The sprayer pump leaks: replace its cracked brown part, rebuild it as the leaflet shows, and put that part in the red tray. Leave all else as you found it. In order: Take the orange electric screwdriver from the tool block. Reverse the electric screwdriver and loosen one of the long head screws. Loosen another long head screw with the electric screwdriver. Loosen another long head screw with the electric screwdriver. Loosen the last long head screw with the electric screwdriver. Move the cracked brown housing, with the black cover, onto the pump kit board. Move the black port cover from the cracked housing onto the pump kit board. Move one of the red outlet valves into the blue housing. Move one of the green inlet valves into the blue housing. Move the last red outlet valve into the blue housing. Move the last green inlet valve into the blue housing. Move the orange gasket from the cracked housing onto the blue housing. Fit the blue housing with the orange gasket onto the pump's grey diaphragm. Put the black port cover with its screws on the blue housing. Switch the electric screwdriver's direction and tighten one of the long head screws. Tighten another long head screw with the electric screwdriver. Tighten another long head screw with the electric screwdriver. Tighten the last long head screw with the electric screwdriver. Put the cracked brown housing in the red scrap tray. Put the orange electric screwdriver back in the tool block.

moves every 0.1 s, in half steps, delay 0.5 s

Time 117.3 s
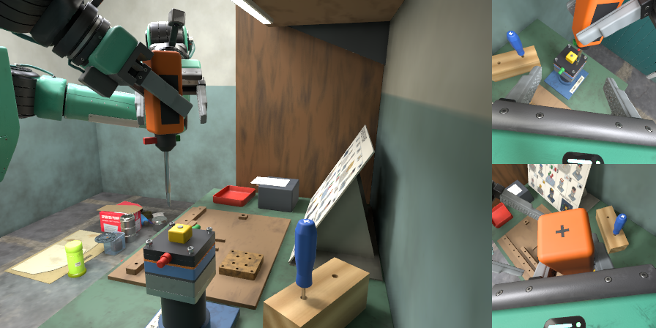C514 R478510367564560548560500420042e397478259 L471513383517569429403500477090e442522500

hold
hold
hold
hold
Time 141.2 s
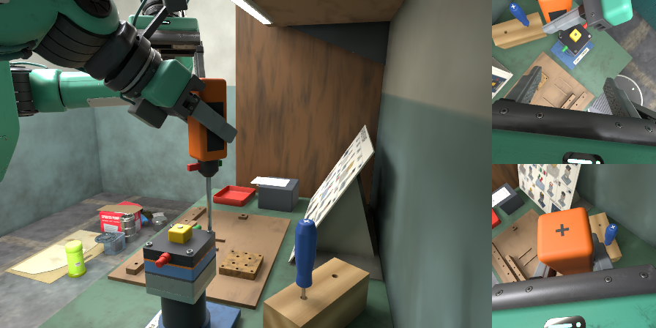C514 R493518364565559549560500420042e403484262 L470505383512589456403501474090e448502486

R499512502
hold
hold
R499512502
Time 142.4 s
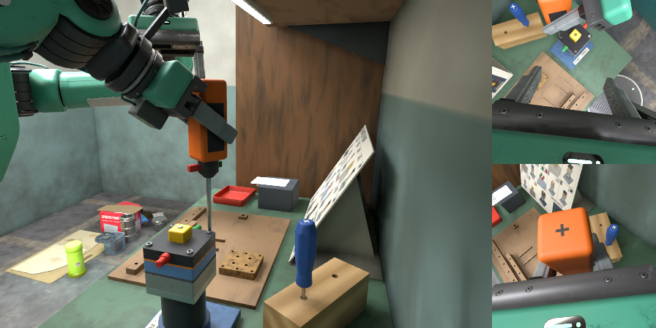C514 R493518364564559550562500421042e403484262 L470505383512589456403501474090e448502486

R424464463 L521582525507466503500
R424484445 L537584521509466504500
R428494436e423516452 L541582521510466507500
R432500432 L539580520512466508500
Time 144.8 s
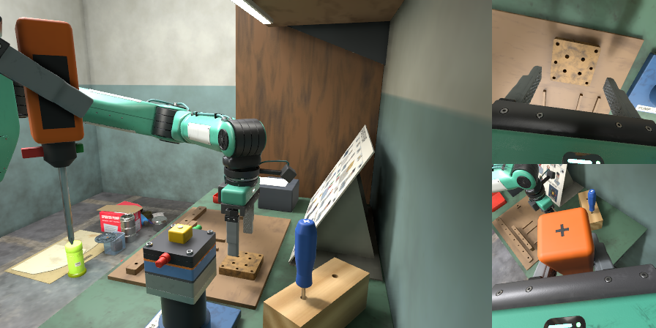C514 R460506332565559548560500420042e361493240 L499580401499600500472500404090e447529479

R497496503
hold
hold
L499514502
L501530503
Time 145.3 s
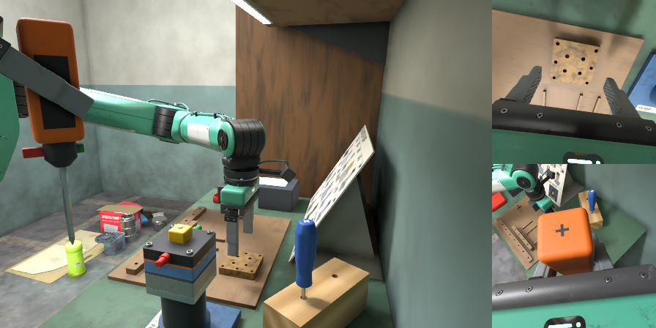C514 R460506332565559548560500420042e361493240 L499580401499600500472500404090e447529479

L499542502501502498500
L499544502
L497542501
L498532504e498510495
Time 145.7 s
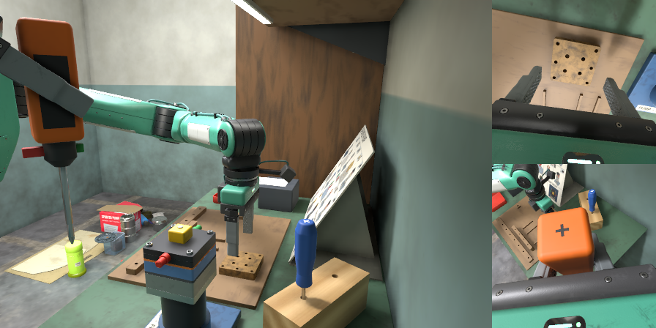C514 R460506332565559548560500420042e361493240 L499580401499600500472500404090e447529479

L499516502
hold
hold
L497498503498500499460
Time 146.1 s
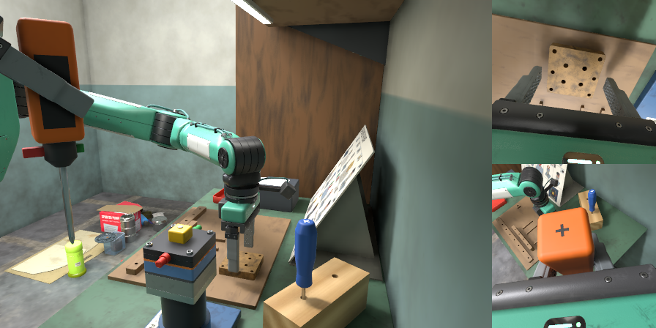C514 R460506332565559548560500420042e361493240 L499590401500600500471500404090e446533479

L497498503498500499460
L497498501500500500460
L497498501500500500490
L497498501500500500490
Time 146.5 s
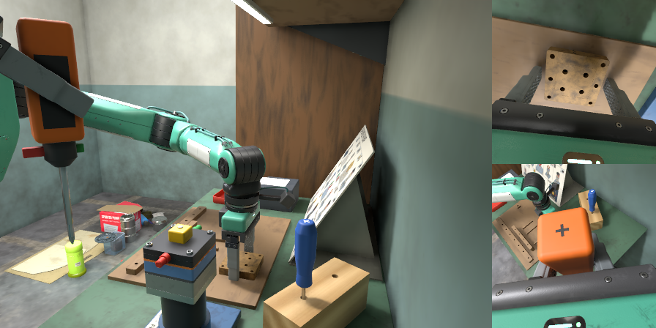C514 R460506332565559548560500420042e361493240 L499593401500600500471500404090e446534478

L498498504500500500490
hold
hold
hold
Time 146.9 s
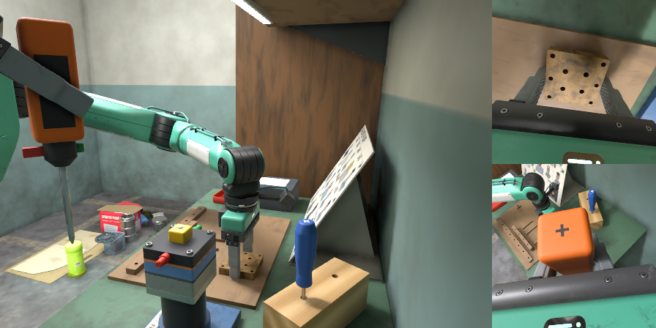C514 R460506332565559548560500420042e361493240 L499593401500600500471500404075e446534479

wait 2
L497480501
L498458505
L495442524
L490436546
L483442571
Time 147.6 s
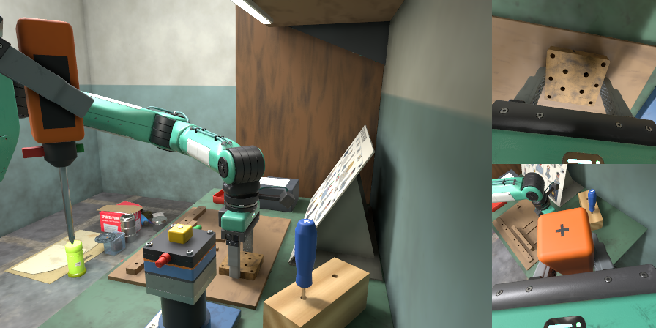C514 R460506332565559548560500420042e361493240 L499593401500600500471500404075e446534479

L479452589500502500500e481480581
L477466599e474484587
L473476602e466488588
L472484604e460494587
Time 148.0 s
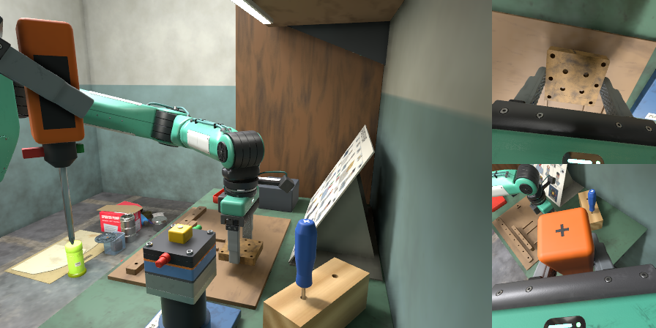C514 R460506332565559548560500420042e361493240 L499584405500600500471500404075e446531481

L472488606499502502500e457492584
L472494606e452494581
L474496605e451490574
L476498606502502501500
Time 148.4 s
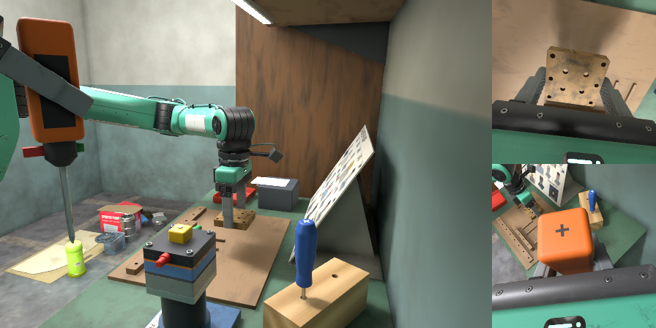C514 R460506332565559548560500420042e361493240 L494575424501600500470500405075e442527498

L478498606
L479500605
L480502605500502500500
L486506608
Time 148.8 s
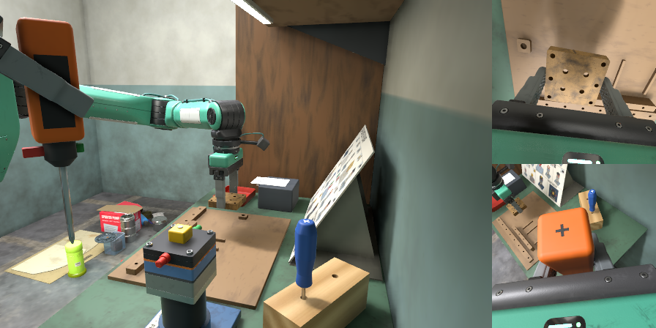C514 R460506332565559548560500420042e361493240 L489573446501600499469500405075e432525518

L490506608
L498508607
L505510604502502501500e463488527
L518514596e480490515
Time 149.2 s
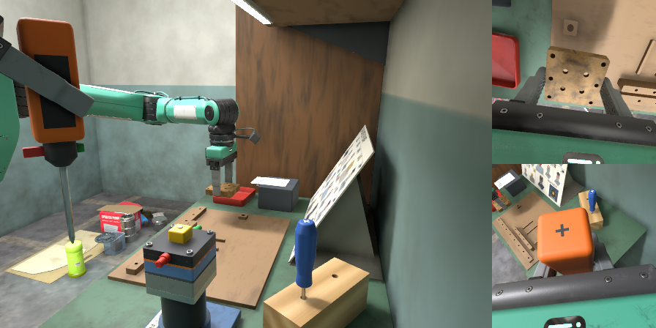C514 R460506332565559548560500420042e361493240 L484574469500600500468500405075e420523533

L529516586
L530514564
L526508540
L516502518501502498500
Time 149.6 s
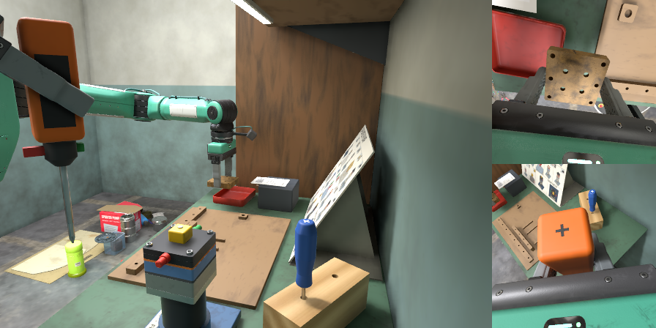C514 R460506333565559548560500420042e361493240 L483576492500600500467500406075e407522544

hold
hold
hold
hold
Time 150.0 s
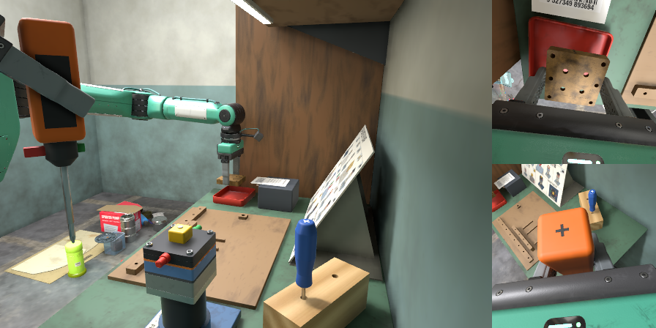C514 R460506333565559548560500420042e361493240 L489579509500600500466500406075e403521546

hold
hold
L499498497
hold
hold
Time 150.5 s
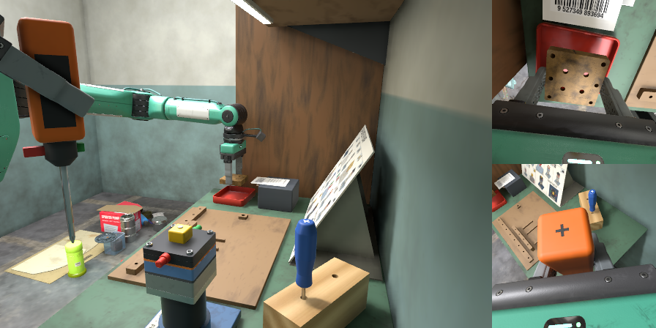C514 R460506333565559548560500420042e361493240 L491580510500600500465500406075e404521546

hold
L497510501
L499526502
L502540501
L502544501
L500542500
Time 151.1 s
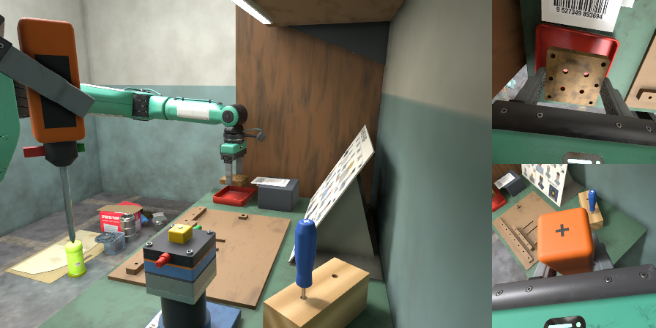C514 R460506333565559548560500420042e361493240 L491580510500600500465500406075e404521546

L497534501
L497524501
L497516501
L498508499
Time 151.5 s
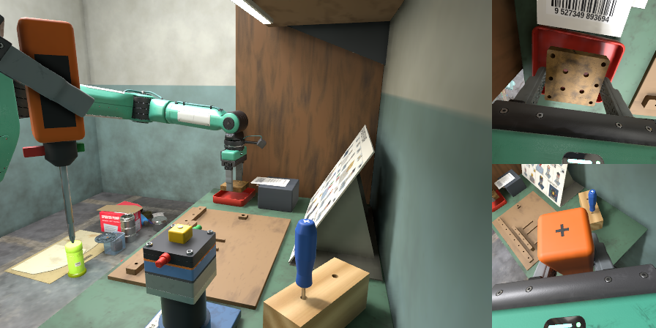C514 R460506333565559548560500420042e361493240 L492587510500600500465500406075e405523545

hold
hold
L498498499500500500500
hold
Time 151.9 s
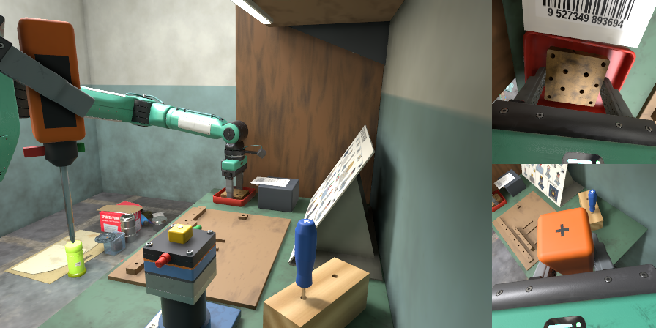C514 R460506333565559548560500420042e361493240 L492594510500600500466500406075e405526544

hold
hold
L497498501500500500510
hold
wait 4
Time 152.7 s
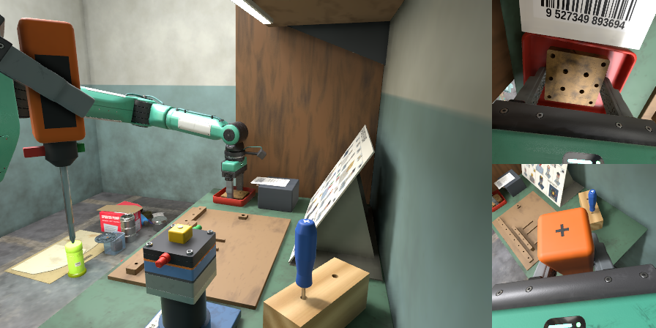C514 R460506333565559548560500420042e361493240 L492594510501600500466500406075e405526544

R514504498500506500500 L498482499
R535512496500516500500 L496464498
R561522497500524500500 L497440497
R580526497500532500500 L497424492
R591528498501536498500 L489420475
R597526500501538498500e588476538 L481426454
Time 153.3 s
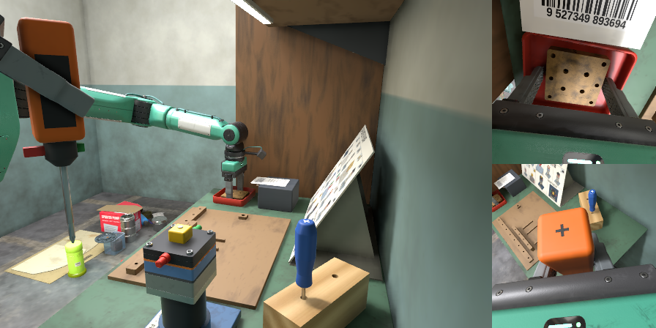C514 R460506333565559548560500420042e361493240 L492594510501600500466500406085e405526544

R598520501498538499500 L476434443
R597514505498538499500 L475448440
R597512509499538497500 L479462451
R598510512499538497500 L484474467
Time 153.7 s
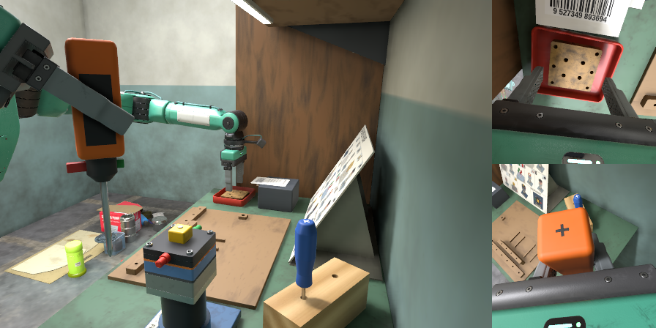C514 R473511332571560537546500411042e372491243 L491583509501600500466500406085e405523545

R596508515501538498500e597486582 L492486483
R595506519501538498500e592486588
R592502524498538499500
R591504528498538499500
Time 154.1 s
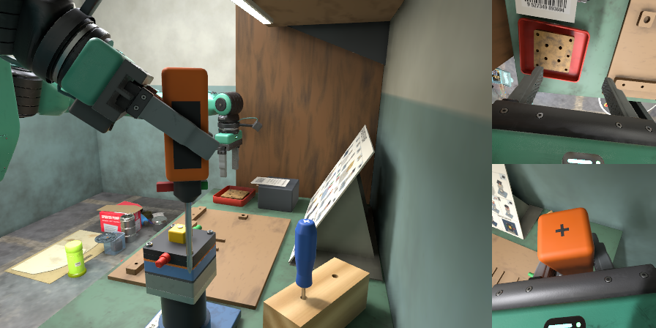C514 R495516332579560516520500402042e391487253 L487569498501600500466500406085e406520545

R585506536501538498500
R579510545501538498500
R569510556499538497500 L496498498
R555516567499536497500
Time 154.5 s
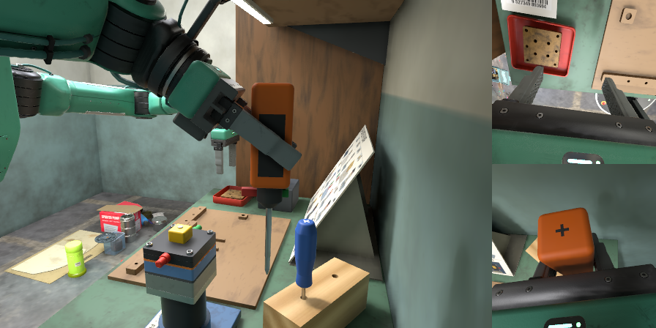C514 R517519336580559494492500400042e411484269 L485566494501600500465500406085e407519544

R531524576499536497500
R512532580498538499500
R495542573500536500500
R485550561501532498500
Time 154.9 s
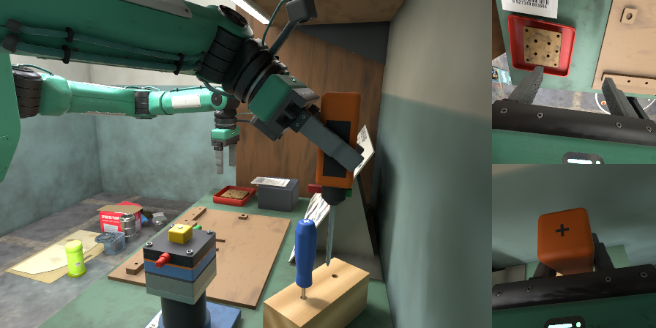C514 R536522343575560472464500407042e428484293 L485566494500600500465500406085e407519545

R486548535501522498500
R491538511500512500500
R495520498
hold
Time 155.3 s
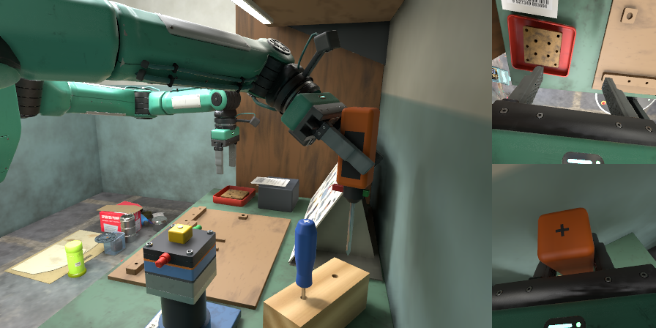C514 R545528359564559452440500420042e439489324 L485566494500600500465500406085e407519545

hold
hold
hold
hold
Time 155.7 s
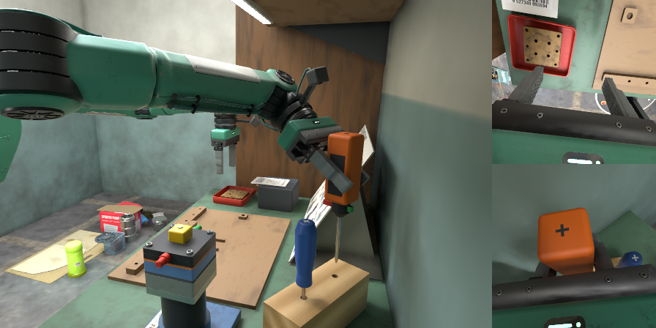C514 R544539368555559441427500432042e441497341 L485566494500600500465500406085e407519544

R495496496
R494496493 L497496497
R494496493
hold
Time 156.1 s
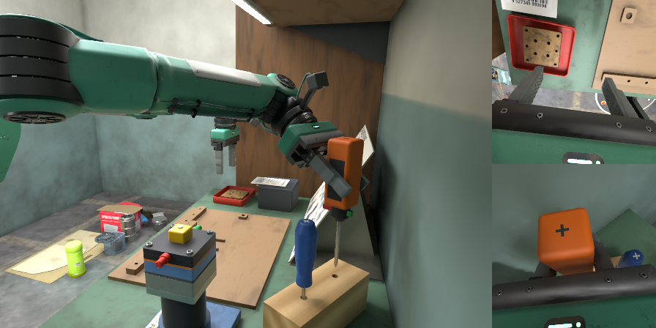C514 R544540368555559441427500432042e441498341 L485566494500600500465500406085e407519545

hold
R496498498
R496508500
R494518499
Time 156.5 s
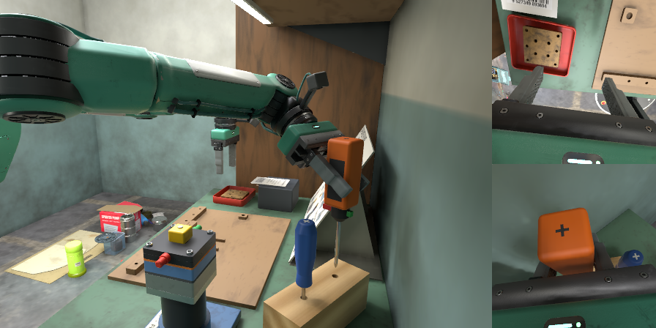C514 R544540368555559441427500432042e441497341 L485566494500600500465500406085e407519545

R494522499
R496520498
R496510498
hold
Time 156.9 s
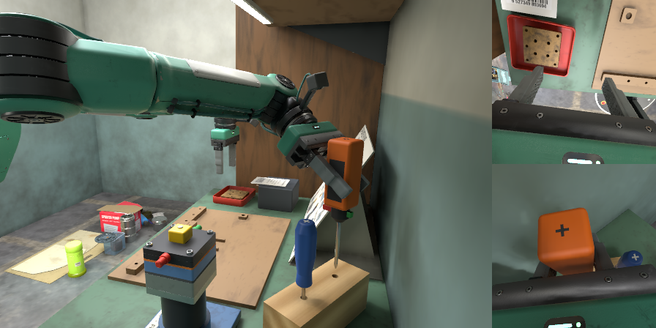C514 R544541368555559441427500432042e441497340 L485566494500600500465500406085e407519544

hold
hold
hold
R496514498
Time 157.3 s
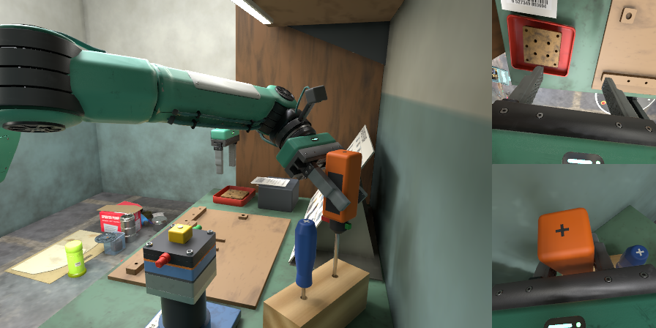C514 R543546368555559441427500432042e441500341 L485566494500600500465500406085e407519544

R496534498
R496552498
R496554498
R496542500
R494524499
R495508498
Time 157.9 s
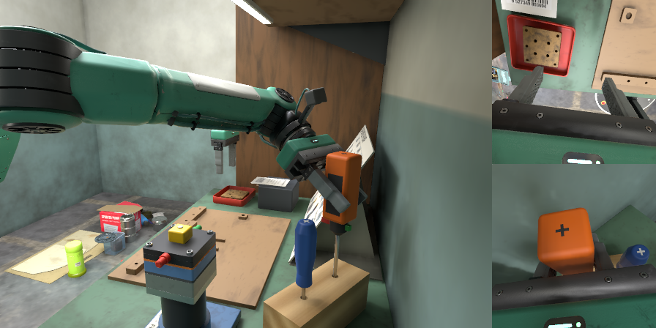C514 R543547368555559441427500432042e441501341 L485566494500600500465500406085e407519544

R495502498
hold
hold
R496498498500500500528
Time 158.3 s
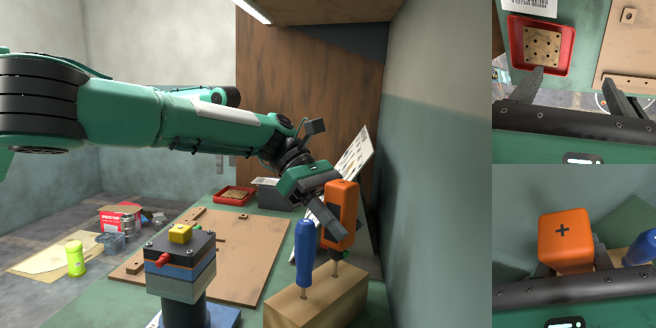C514 R544558368555559441427500432042e441507342 L485566494500600500465500406085e407519544

hold
hold
hold
hold
hold
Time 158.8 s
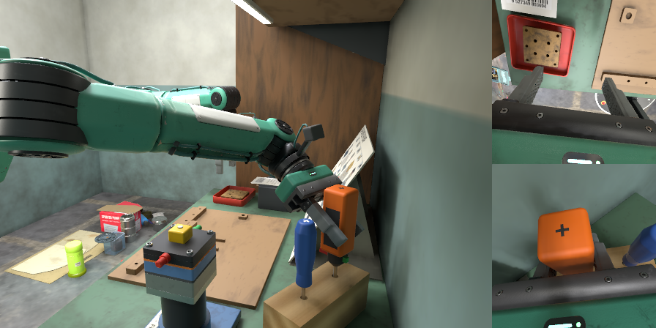C514 R543560368555559441427500432042e441508342 L485566494500600500465500406085e407519544

R488488508
R476476520
R463462534
R454452543
